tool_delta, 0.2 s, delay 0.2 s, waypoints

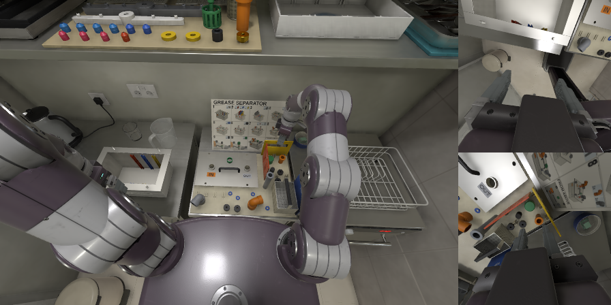R 255 686 533, 0 100 0, 42 0 91, 34. L -391 543 216, 0 100 0, 100 0 -3, 94. Base. Camera 867, 0 83 55, 100 0 0

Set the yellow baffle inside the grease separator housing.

R509520511500500481500 L500500500500499500500 B500500500
